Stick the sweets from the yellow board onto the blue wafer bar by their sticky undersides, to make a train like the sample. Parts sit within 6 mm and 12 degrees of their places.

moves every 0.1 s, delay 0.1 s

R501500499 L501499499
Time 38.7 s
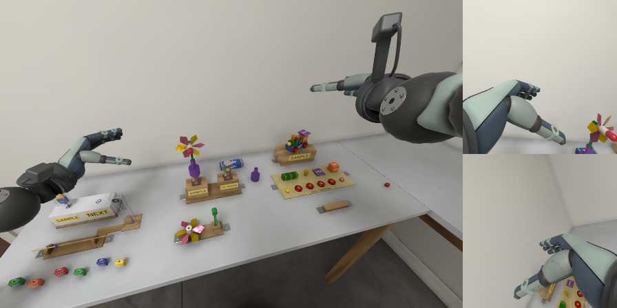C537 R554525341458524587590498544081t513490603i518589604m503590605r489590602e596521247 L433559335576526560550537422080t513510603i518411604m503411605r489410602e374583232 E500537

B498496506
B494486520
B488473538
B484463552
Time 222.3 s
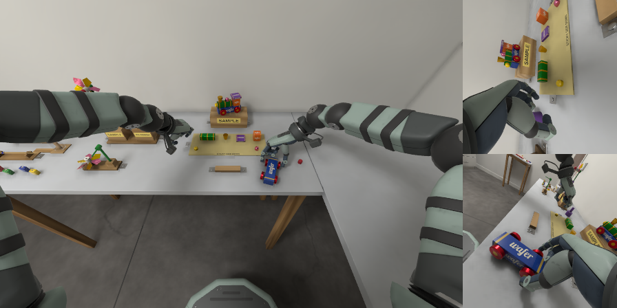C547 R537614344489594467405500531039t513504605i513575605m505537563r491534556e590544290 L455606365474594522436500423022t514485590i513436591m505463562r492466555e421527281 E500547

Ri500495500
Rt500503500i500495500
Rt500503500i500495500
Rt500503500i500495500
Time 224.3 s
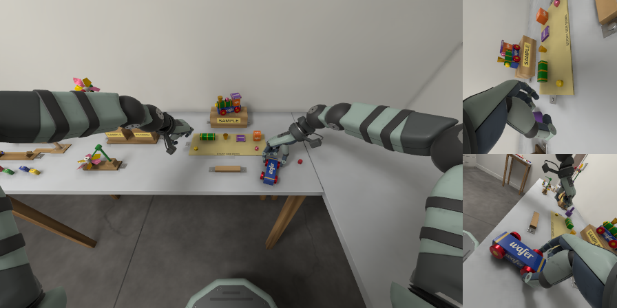C547 R537614344489594467405500531029t513510605i513565605m506538553r491535548e590544290 L455606365474594522436500423022t514485590i513436591m505463562r492466555e421527281 E500547

Rr500501499
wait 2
Rt500515498i501486498
Rt500506500i500494500
Rt500499500i500501500
hold
Rt500499500
Ri500501500
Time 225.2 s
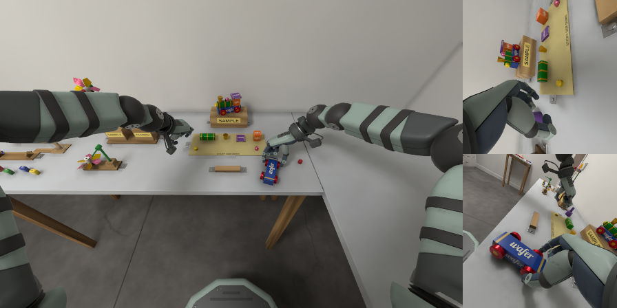C547 R537614344489594467405500531032t512508605i513568605m506538553r491536547e590544290 L455606365474594522436500423022t514485590i513436591m505463562r492466555e421527281 E500547

Rt500498500i500502500
Rt500494500i500506500m500499502r500499502
Rt500492500i500509500m500499505r500499504
Rt500491500i500510500r500499504
Rt500495500m500500505r500499505
Rm500500505r500499504
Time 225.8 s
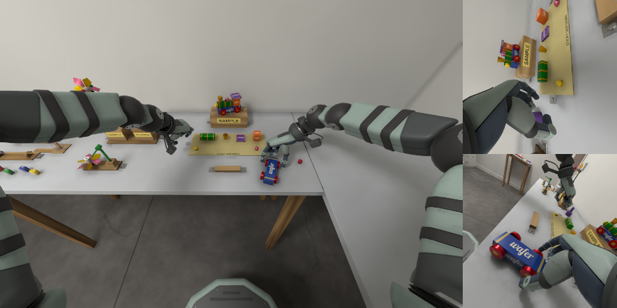C547 R537614344489594467405500531044t512501605i513577605m506537557r492535550e590544290 L455606365474594522436500423022t514485590i513436591m505463562r492466555e421527281 E500547

Rr500499504
R499494496
R498488491m500500501
R496487485
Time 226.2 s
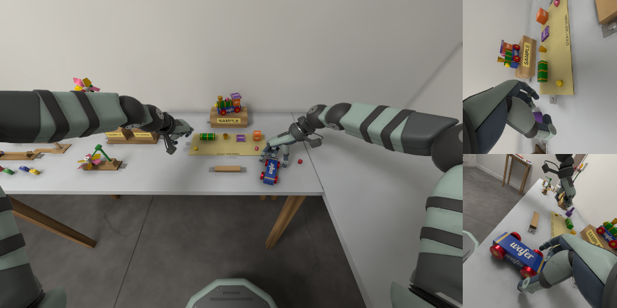C547 R537613344489594467405500531048t512498605i513580605m506537561r492534555e590544289 L455606365474594522436500423022t514485590i513436591m505463562r492466555e421527281 E500547

R494491480e509495490
R493497477e511497490
R493500476e510497491
R494503480
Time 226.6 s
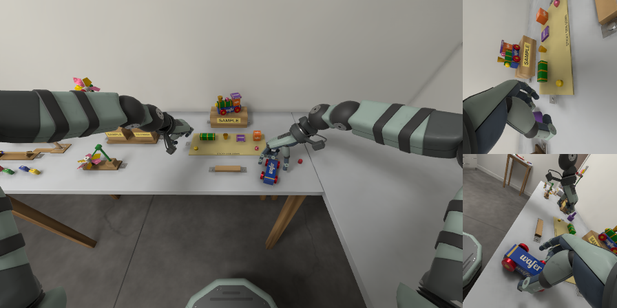C547 R535610337489594468405500531048t512498605i513580605m506537562r492534555e594541285 L455606365474594522436500423022t514485590i513436591m505463562r492466555e421527281 E500547

R495507486
R497508491
R498506494
R499503496
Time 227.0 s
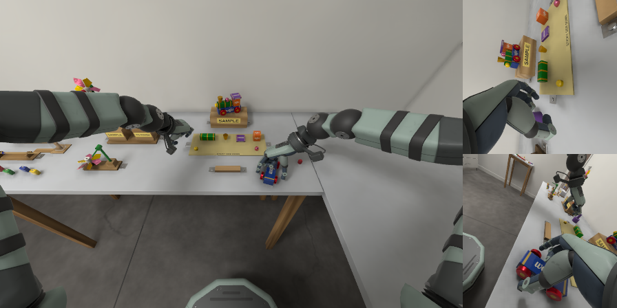C547 R532612330489594468405500531048t512498605i513580605m506537562r492534555e596540283 L455607365474594522436500423022t514485590i513436591m505463562r492466555e421527281 E500547

hold
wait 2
Rt500502500i500497500
R500500499t500504500i500495500
Ri500495500
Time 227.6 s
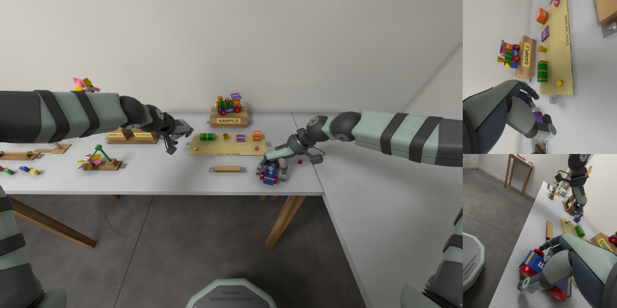C547 R532613330489594467405500531046t512499605i513578605m506537562r492534555e596541283 L455607365474594522436500423022t514485590i513436591m505463562r492466555e421527281 E500547

Rt500504500i500495500
Rt500503500i500495500
Rt500503500i500495500
Rt500503500i500495500
